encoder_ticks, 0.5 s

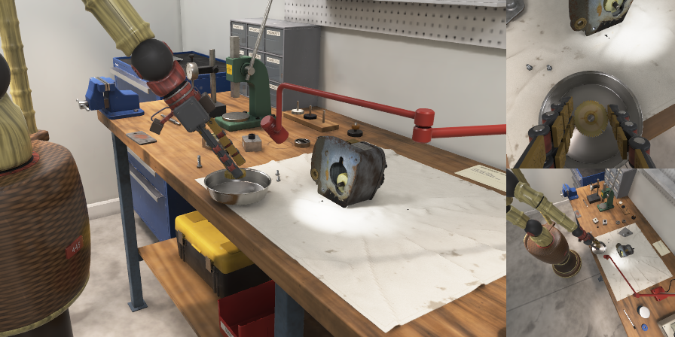R joints -14 -26 68 102 68 3 -73, 526 144 81, 53 19 -83, 35 -94 0, 44. Torso joints 253. Camera 811 -800 464, -23 90 -37, 97 25 0
1883,1751,2826,3210,2822,2086,1219,44,253

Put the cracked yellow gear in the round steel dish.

1883,1692,2974,3119,2832,2085,1209,36,253
